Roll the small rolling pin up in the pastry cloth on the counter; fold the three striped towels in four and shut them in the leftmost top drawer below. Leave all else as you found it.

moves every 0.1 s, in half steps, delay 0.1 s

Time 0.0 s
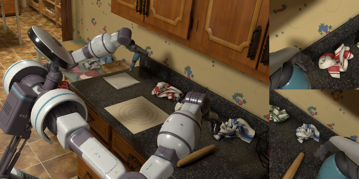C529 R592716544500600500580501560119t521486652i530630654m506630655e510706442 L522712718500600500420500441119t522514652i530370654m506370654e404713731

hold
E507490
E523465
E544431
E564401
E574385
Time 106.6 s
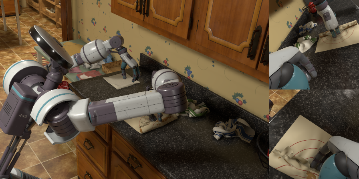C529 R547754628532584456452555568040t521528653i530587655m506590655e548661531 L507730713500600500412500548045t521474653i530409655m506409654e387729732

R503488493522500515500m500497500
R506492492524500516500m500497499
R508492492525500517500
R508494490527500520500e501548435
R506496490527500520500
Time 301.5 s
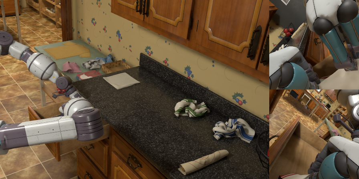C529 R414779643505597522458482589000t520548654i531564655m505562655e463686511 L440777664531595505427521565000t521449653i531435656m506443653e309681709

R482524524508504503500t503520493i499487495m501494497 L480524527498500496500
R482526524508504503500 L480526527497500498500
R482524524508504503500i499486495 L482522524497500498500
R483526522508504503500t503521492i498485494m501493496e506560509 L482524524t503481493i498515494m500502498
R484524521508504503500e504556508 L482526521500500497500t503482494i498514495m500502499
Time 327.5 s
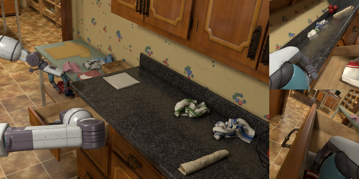C529 R401804641493600499459498591021t522534653i530574655m506577654e465707525 L396749705526597499404526506031t522467653i530416655m506417655e251667703

R500508497t499506500i500494500m500495500
Rt500507500i500494500m500495500
Rt500507499i500493499m500495500
Rt500502499i500493499m500495500
Ri500492499m500495500
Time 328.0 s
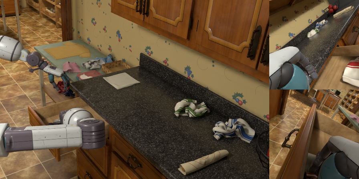C529 R401804640493600499459498591010t521538654i530567655m506570654e465707524 L396749705526597499404526506031t522467653i530416655m506417655e251667703

Rm500495500
Rm500495500
Rm500495500
R501510498m500496500
Rt502514497i499493498m500498499
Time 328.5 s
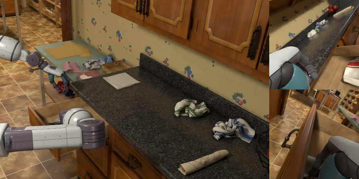C529 R401804641493600499459498591004t521537653i530560654m506563654e465707524 L396749705526597499404526506031t522467653i530416655m506417655e251667703

Rt503526492i499486494m500495497
R502508497t504536487i498480490m501492495
Rm501491495
R501508498i497480490
R500510497m500490495
Rt505533487
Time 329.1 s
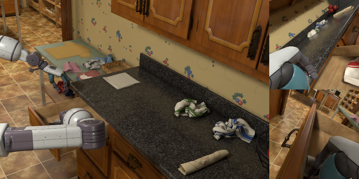C529 R401804640493600499459498591000t520542653i531560654m506562654e465707524 L396749705526597499404526506031t522467653i530416655m506417655e251667703

R501508498
Rt505533487i498479490
hold
hold
R501496498m502490495
R503482500
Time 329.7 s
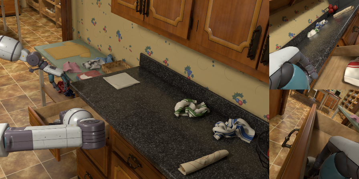C529 R401804640492600499459498591000t520542653i530560654m505561654e465707524 L396749705526597499404526506031t522467653i530416655m506417655e251667703

R502468501
R502460501
R503454502
R505452504
R506450505e498480493
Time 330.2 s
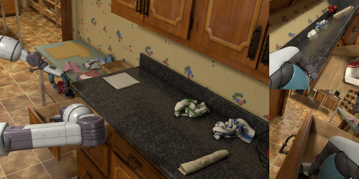C529 R402794641493600499459498591000t520542653i530560654m507561654e465702523 L396749705526597499404526506031t522467653i530416655m506417655e251667703

R508454506e499482492
R511456508e498484496
R511458508
R510464507
R510466507t505533487
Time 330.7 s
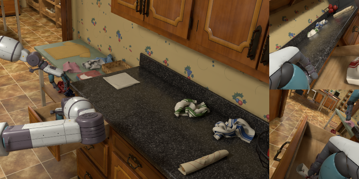C529 R404784642493600499459498591000t520542653i530560654m507561654e465697521 L396750705526597499404526506031t522467653i530416655m506417655e250668703

R505482504
hold
hold
hold
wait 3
R507478500501500498500
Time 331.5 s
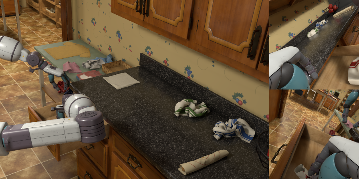C529 R405780643493600499459498591000t520542653i530560654m507561654e464695521 L396750705526597499404526506031t522467653i530416655m506417655e250668703

R514458501504502498500
R516442502506504499500
R514440501506506499500
R517434500506506499500e497478470
R519430502507506500500
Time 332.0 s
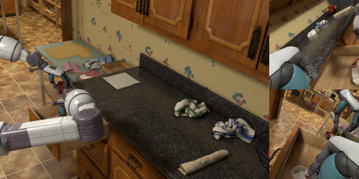C529 R409768644494600503461495592000t520542653i530560654m507561654e464690517 L396750705526597499404526506031t522467653i530416655m506417655e250668703

R522428501507506500500
R522422501508506499500
R521420498508506499500
R521416498508506499500e493476470
R523414500508508499500e494480468
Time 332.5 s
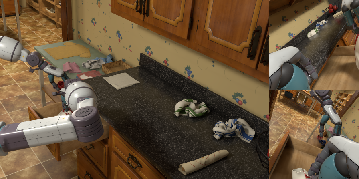C529 R414748644495599510466489593000t520542653i530560654m507561654e462683508 L396750705526597499404526506031t522467653i530416655m506417655e250668703

R524412498510510500500
R524410495512510501500
R525406494513510502500
R526406492515512504500
R528404493515512504500t505533487e489482462
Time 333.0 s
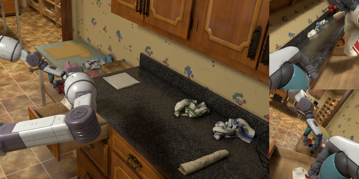C529 R420725644495598521475479594000t520543653i530560654m507561654e460677499 L396750705526597499404526506031t522467653i530416655m506417655e250668703

R528402493513512502500e489484464
R526402492513514502500e488482466
R526402492515514504500
R523402492515512504500
R520402493514512501500
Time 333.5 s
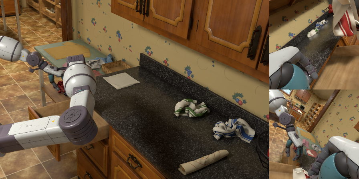C529 R427699642495594533487466593000t520543653i530560654m507561654e457672490 L396750705526597499404526506031t522467653i530416655m506417655e250668703

R518402493514512501500e486476479
R515404494514512501500e486478482
R514406495514512501500e486478485
R514406495513512500500
R512408497513510500500
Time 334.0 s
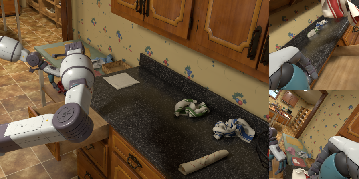C529 R432674641499589545497455589000t520543653i530560654m507561654e453666485 L396750705526597499404526506031t522467653i530416655m506417655e250668703

R511412496513510500500
R511414496513510500500
R508418496514510498500e488478493
R508422496513510500500e490482497
R507426498511508498500
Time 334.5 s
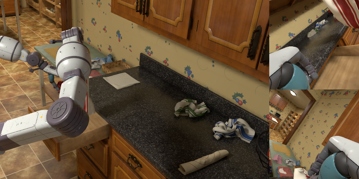C529 R435652641504584555504445584000t520543653i530560654m507561654e449659482 L396749705526597499404526506031t522467653i530416655m506417655e250668703

R507428498511508498500
R504430498511508498500
R504436498510508500500
R504440498508508499500
R504448498507506500500e490484503
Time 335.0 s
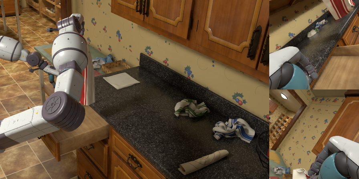C529 R437634641508579561509438578000t519543653i530560654m507561654e445653482 L396750705526597499404526506031t522467653i530416655m506417655e250668703

R501468498506504499500e498494503
hold
R500500500
hold
hold
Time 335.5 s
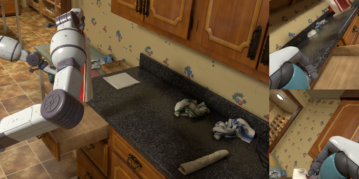C529 R437628640510577563511436576000t519543653i530560654m507561654e444651483 L396750705526597499404526506031t522467653i530416655m506417655e250668703

R500500500
hold
hold
hold
hold
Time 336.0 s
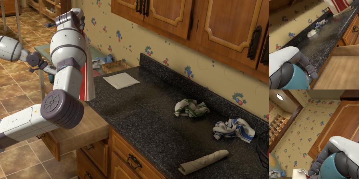C529 R437628640510577563511436576000t519543653i530560654m507561654e444651483 L396750705526597499404526506031t522467653i530416655m506417655e250668703

L498496499493498500500
L498492499484496498500m500499500e489518504
L497488498480494497500e488518503
L499488494478494496500t500501500i500499500e492512501
L499488492477494498500e492510501
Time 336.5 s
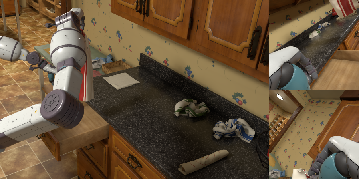C529 R437628641510577563511436576000t519543653i530560654m507561654e444651483 L396748704527596490404528500031t522467653i530416655m505416655e249670703

L502488491475492496500m500499500e492510501
L503484490472492497500e493510502
L502486487472492497500t500501500e496510502
L505486484471492496500e494506501
L506486479468490496500i500499500m500499500e496510502
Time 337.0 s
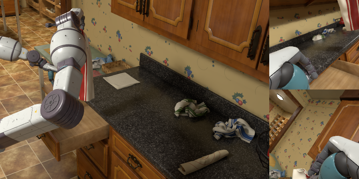C529 R437628641510577563511436576000t519543653i530560654m507561654e444650483 L397744700531590470405529487033t522469653i530415655m505415655e247672704

L507484478468490496500e493512502
L508484476468490496500t500501500e495514504
L509486474468490496500e498512503
L508486473466490495500e498512503
L509486472466490495500e495516504
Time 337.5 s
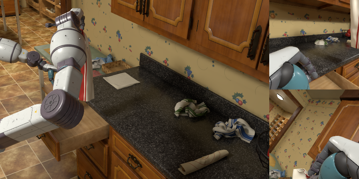C529 R437628640510577563511436576000t519543653i530560654m507561654e444651483 L399739693538577449408526471035t521469653i530415655m505414655e246675704

L510486470466490495500e496518505
L511486466466490495500e496518505
L515484464466490495500e500520507
L518486459468490496500e506524509
L521488456469492494500e504528511
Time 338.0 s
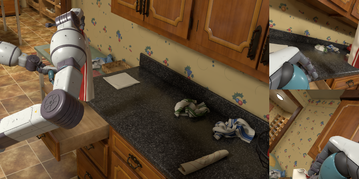C529 R437628640510577563511436576000t519543653i530560654m507561654e444651483 L403734684546558432412518456035t521470653i530415655m505414655e246678705

L520490453471492496500e506538512
L520490453471490496500e505548514
L522488454471490496500
L522488454474492495500
L519490457476494495500
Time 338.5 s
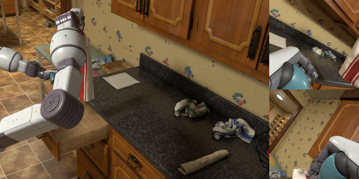C529 R437628640510577563511436576000t519543653i530560654m507561654e444650483 L409731671553537424416508446035t521470653i530415655m505414655e248687708

L518492459478494496500
L516492465480494497500
L515492466482494497500
L510494477487496498500
L504498488
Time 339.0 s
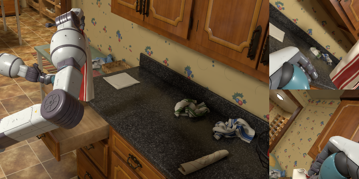C529 R437628640510577563511436576000t519543653i530560654m507561654e444650483 L413728661557523421419501441035t521470653i530415655m505414655e251700712

L501498498498498499500
hold
hold
hold
L503494490
L504486481498500499500t500498500i500502500m500502500
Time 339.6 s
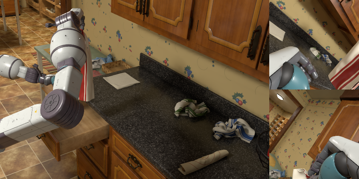C529 R437628640510577563511436576000t519543653i530560654m507561654e444651483 L414728661558521422420500440035t521470653i530415655m505414655e251704712

L508480473497500498500t500497500
L510478470t501491499i500505499m500503499
L511478466497500498500t500498500i500502500m500502500
L512478464497500498500t500495499i500504499m500503499
L514480461497500498500t499502500i500499500m500501500
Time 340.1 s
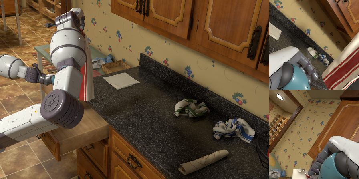C529 R437628640510577563511436576000t519543653i530560654m507561654e444650483 L416723654559519421420500440026t522464653i530418654m505417654e254706713

L517480460497500498500t499499500i500503500m500503500
L520484460497500498500t500497500i500502500m500501500
L521488461497500498500t501488497i500508498m500504499e536530509
L523492460497500498500t500500501i500500501m500502500e541534508
L521496461497500498500t500502501i500498501m500500501e542530507
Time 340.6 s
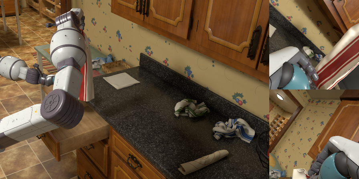C529 R437628640510577563511436576000t519543653i530560654m507561654e444651483 L420718644559516421420500441018t522460652i530422654m506420654e262710715

L523496462t500493498i500504499m500503499e546520505
L523500465t500501500i500501500m500501500e544516505
L522500467t500495499i500504499m500502499e542514504
L521500468t501490497i499507498m501504499e540512503
L519500472t500502500i500499500m500500501e536510502
